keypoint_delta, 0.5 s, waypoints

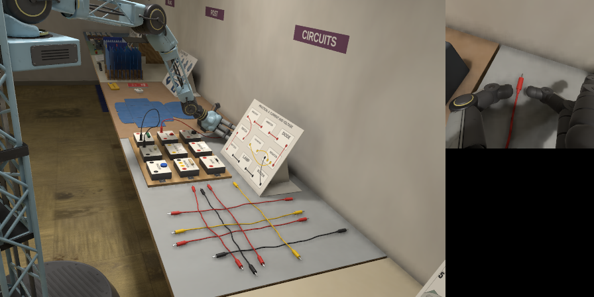R 77 691 1821, 71 62 33, 53 -16 -84, 23, tips 0 -24 158, 30 124 158, 0 22 160, -30 120 161. Base. Camera 712, 3 39 92, 100 -8 0

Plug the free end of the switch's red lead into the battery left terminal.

R515520505500499500496501508t500501501i500501499m500500500r500504496 B500500500
